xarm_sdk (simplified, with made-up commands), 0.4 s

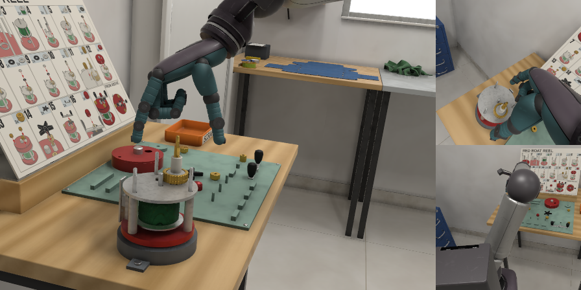R 576 -89 151, -4 30 -95, 99 12 0, 66, tips 15 -9 124, 15 101 125, 6 44 74, -10 40 66, -21 39 59. Base. Camera 588 554 339, -10 -95 -29, -99 8 8
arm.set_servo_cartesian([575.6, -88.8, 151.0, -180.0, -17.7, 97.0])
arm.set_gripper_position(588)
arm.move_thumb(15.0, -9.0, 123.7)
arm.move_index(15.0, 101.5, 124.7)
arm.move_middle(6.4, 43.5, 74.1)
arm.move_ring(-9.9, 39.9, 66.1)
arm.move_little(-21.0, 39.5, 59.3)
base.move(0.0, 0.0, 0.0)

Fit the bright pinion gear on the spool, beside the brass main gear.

arm.set_servo_cartesian([554.3, -139.3, 150.0, -179.9, -11.8, 86.1])
arm.set_gripper_position(304)
arm.move_thumb(15.0, 15.4, 124.6)
arm.move_index(14.9, 78.2, 125.5)
arm.move_middle(6.4, 43.5, 74.2)
arm.move_ring(-9.9, 39.9, 65.9)
arm.move_little(-20.7, 39.4, 59.3)
base.move(0.0, 0.1, 0.0)
